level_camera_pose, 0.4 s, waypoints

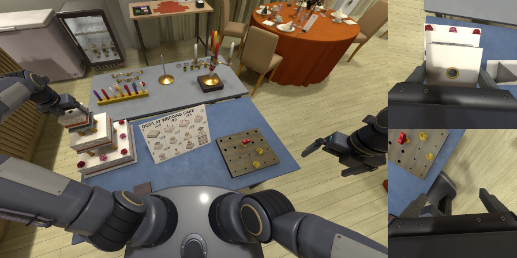R 434 449 168, 0 100 0, 83 0 -55, 110. L -548 499 415, -8 97 23, 94 0 33, 90. Base. Head -1 56. Camera 828, 0 83 56, 100 0 0
R608612292500600500583500445110 L363625354492597523594500533090 B500500500 E500500

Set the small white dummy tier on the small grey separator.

L363629354492597523594500533086
